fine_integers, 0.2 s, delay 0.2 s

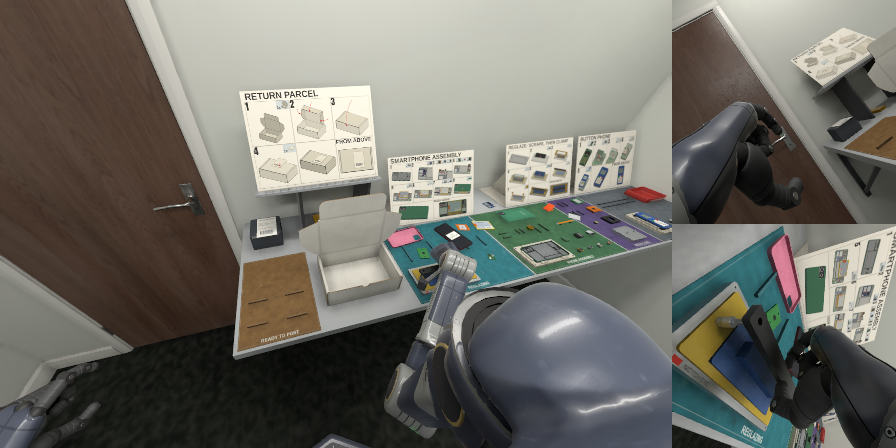R 340 -624 57, -17 -61 -77, 97 -26 -1, 8, tips 17 31 106, 18 64 108, 6 45 63, -10 43 56, -22 42 51. L 430 279 174, 64 -50 -57, -45 35 -82, 42, tips 15 -8 118, 15 -86 119, 7 -44 74, -10 -40 66, -21 -39 60. Base. Head -30 40. Camera 106 -43 663, 66 -38 -64, -50 -87 0
34039,-62394,5736,20837,15995,-7582,822,1716,3098,10648,1841,6365,10755,609,4476,6258,-1002,4322,5587,-2179,4161,5108,43050,27907,17352,-10870,22263,-11595,4217,1529,-763,11792,1482,-8605,11880,659,-4356,7394,-997,-4033,6600,-2141,-3887,5975,0,0,0,-5239,6994

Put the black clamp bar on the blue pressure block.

33996,-62412,5241,20837,15992,-7580,0,1779,4015,10227,1935,5504,10336,608,4477,6298,-1041,4282,5574,-2118,4085,5134,43045,27924,17351,-10873,22259,-11603,4230,1523,-756,11790,1483,-8621,11882,660,-4317,7349,-1000,-4039,6600,-2116,-3937,5927,-5,-3,0,-5212,6994
